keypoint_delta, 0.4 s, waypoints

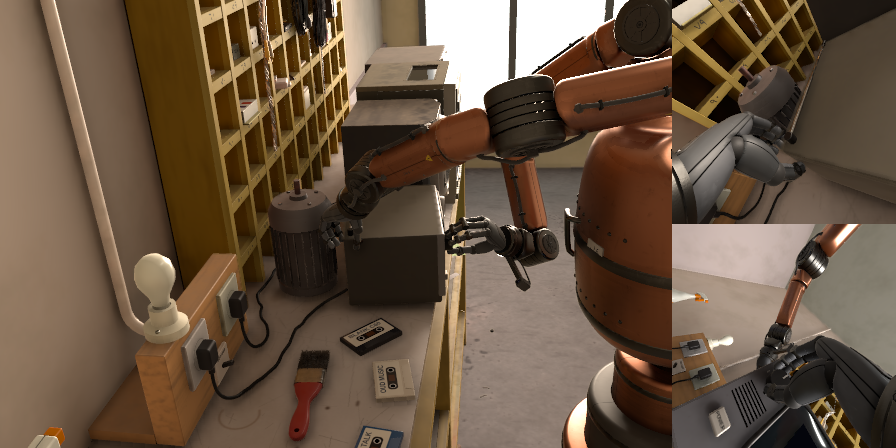R 175 621 1196, -98 11 -16, -3 -90 -44, 22, tips 13 21 104, 18 54 105, 3 57 106, -11 49 102. L -28 593 1190, 9 98 18, 73 6 -68, 30, tips 12 -18 104, 17 -61 105, 3 -61 106, -10 -61 102. Camera 1558, -4 42 91, 100 9 0

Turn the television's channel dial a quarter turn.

R501501499500496498500504502t500500500i500501500m499500500r500500499 L499499499498499503504499496t500500500i500502500m500500499r500500500
